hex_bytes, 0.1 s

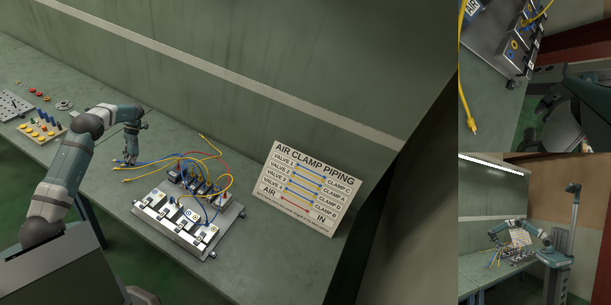R -391 997 922, -50 85 -15, 45 10 -89, 15, tips 18 26 106, 17 68 108, 7 44 74. Base. Camera 1156, 6 70 72, 100 -9 0

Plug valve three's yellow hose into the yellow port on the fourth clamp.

8787CE9107B27EF830D7C800800800800800800800800800800800800
